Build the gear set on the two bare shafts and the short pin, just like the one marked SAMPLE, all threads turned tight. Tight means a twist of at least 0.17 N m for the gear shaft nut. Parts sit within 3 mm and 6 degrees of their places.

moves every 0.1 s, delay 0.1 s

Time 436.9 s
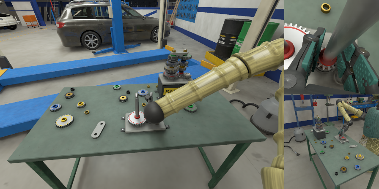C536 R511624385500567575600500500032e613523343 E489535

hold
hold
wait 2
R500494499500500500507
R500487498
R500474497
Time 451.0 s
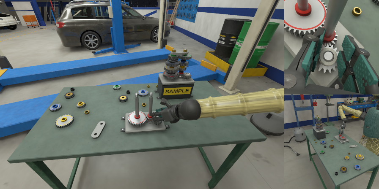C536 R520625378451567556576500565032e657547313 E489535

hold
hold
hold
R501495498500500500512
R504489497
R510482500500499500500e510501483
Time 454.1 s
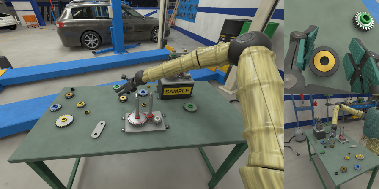C536 R464626441439567543558500582056e588532359 E489535

R500505499500500500526
R499511499
R499521499
R499527500e493512507
R500524500e497514506
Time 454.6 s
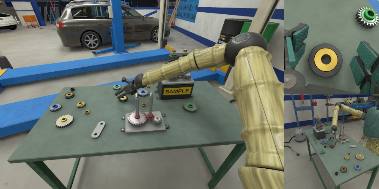C536 R464632441439567543558500582082e586532360 E489535

R500515500e500511504
R500506499e500506502
Re500502501
R500500500
hold
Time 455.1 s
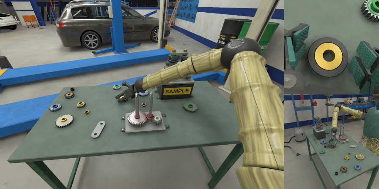C536 R464638441439567543558500582082e585537362 E489535

R500500500500500500475
hold
hold
hold
R500499500
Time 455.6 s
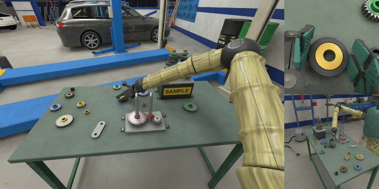C536 R464638441439566543558500582066e585537362 E489535

R500494500e498494498
R500486499e499488496
R501473495500502500500e504482492
R504464490500504499500e510479489
R508461483499508499500e520482486
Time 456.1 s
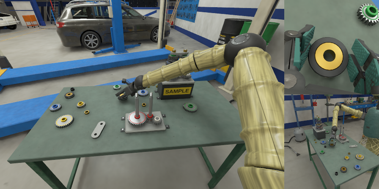C536 R464631440440567544559500581066e586533360 E489535

R510461476499511500500e527488485
R513458472500514500500e529490484
R515454469500516500500
R515453467500516500500
R514454466500516500500e514474479
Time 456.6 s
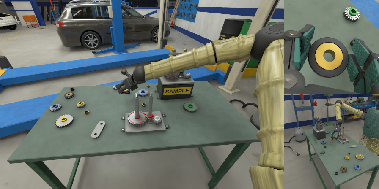C536 R471608426452567557577500564066e599525351 E489535

R515456465500516500500e511473478
R518459464500517499500e508471477
R519463460500518499500e506471477
R519469457499518500500e503472477
R521476455499518500500e502473478
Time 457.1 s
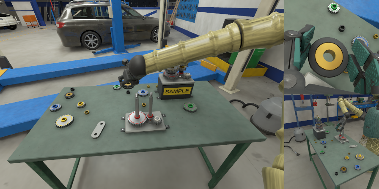C536 R481587406472566569593500537066e606510339 E489535

R522482454499517499500e500475479
R520488458500515499500e498479482
R516494464500512499500e497483486
R511497475499508499500e497488491
R507499485499505499500e497493495
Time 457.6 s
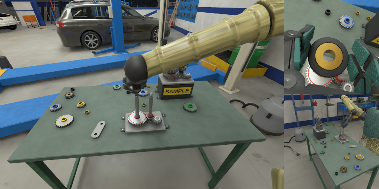C536 R491579385491566574599500512066e607499329 E489535

R503500493
R501500498500501500500
hold
hold
R500503501
R501507503
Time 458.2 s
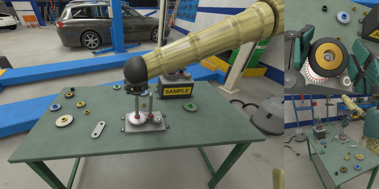C536 R492580382493567574600500509066e607497328 E489535

R501512503
R500515501
R500516499e496507508
R500518498e496509510
R500524499e494511513
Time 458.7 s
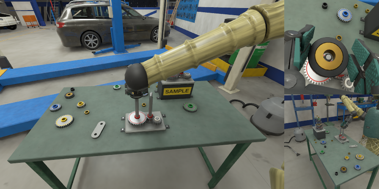C536 R492587383494567574600500509066e605499331 E489535

R500531499e491513515
R500537499e490516518
R500539499e489518520
R500540499e488519520
R500539499e488520519
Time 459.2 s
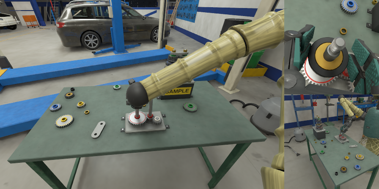C536 R493604383494567574600500509066e601507340 E489535

R500533499e490519517
R500526499e492516514
R500517499e494511509
R500511499e496507505
R500504499
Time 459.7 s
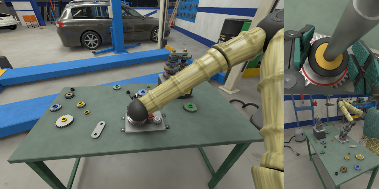C536 R492621383494567574600500509066e596516348 E489535

hold
hold
R500500499500500500513
hold
hold
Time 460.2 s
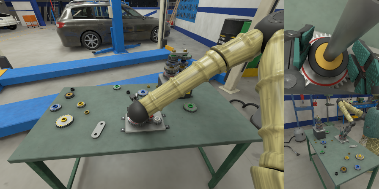C536 R493622383493566574600500509074e595517349 E489535

hold
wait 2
R500498496
R501494490
R501489481
R502485475e501488492
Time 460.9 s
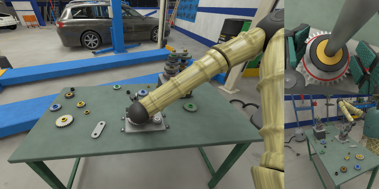C536 R493621380493567574600500509080e595516348 E489535

R501482477e503488491
R500480484e505486489
R498477498499499500500e508487487
R496473511499498499500e512488486
R494466522500497500500e515488483
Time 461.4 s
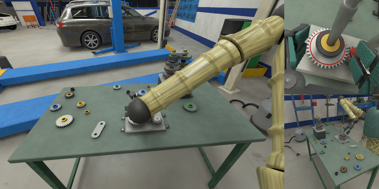C536 R493610373492567574600500510079e598509343 E489535

R493460529500496500500e517488482
R492456533500495500500e515489483
R490457538500495500500e512491486
R489466545500495501500e506498494
R487479552501494501500e500505504
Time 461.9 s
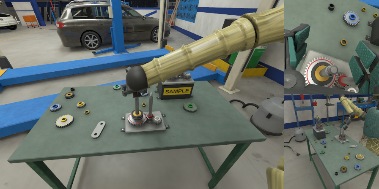C536 R489588391487567573598500518079e605503334 E489535

R487497555501493500500e494512514
R487513554501494500500e489518520
R487525552501495501500e487522524
R488532550501495501500e485526525
R489536547501495500500e484527525
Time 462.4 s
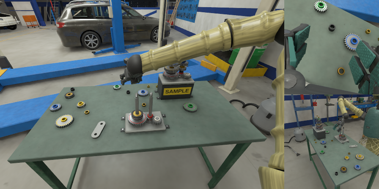C536 R482592420479567571596500528080e601509342 E489535

R489538546501495500500e483528525
R488538546500495501500e482529524
R488539545500495501500e481530523
R489538544501495500500e480530522
R489536543501495500500e479530521
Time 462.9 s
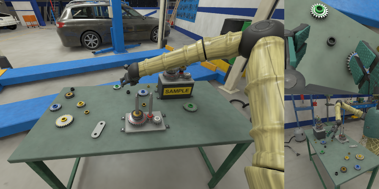C536 R476611445473568569593500536080e591523354 E489535

R491532537501496500500
R493526529501497501500
R495517519
R496510511500499500500
R498506504
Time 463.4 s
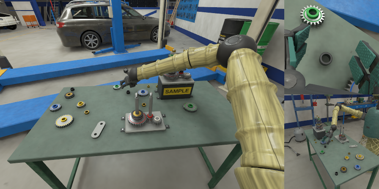C536 R472624462469567567591500542080e581535362 E489535

hold
hold
hold
R500505500500500500469
R500511501e502510503
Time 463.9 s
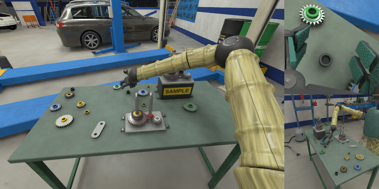C536 R472625462469567567591500542079e580535363 E489535

R500520501e502516505
R500525501
R500522501
R500514500
R500506499
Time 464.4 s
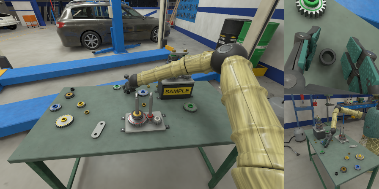C536 R472636463469567567591500542049e579542365 E489535

hold
hold
R500500500500500500471
hold
hold
hold
